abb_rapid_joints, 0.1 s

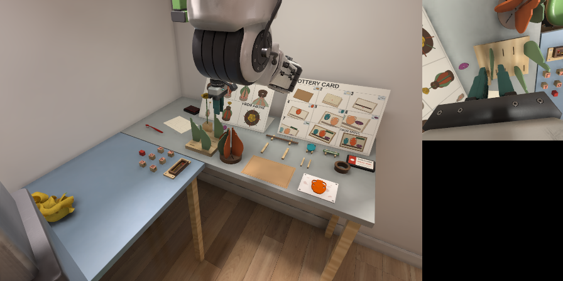R joints -6 66 -82 72 -116 90 153, 710 402 980, 0 0 -100, -97 -24 0, 23. Torso joints 568. Base. Camera 10 -271 1452, 58 60 -55, 71 -71 -4
MoveAbsJ [-6.5,65.7,-81.7,72.1,-115.7,90.1,153.1], vmax, fine, tool0;
g_MoveTo 22.9;
Set_torso [567.5];
Set_base [0.0,0.0,0.0];

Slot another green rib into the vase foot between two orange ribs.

MoveAbsJ [-6.7,65.3,-82.0,71.4,-116.2,89.3,152.7], vmax, fine, tool0;
Set_base [0.2,0.1,0.0];
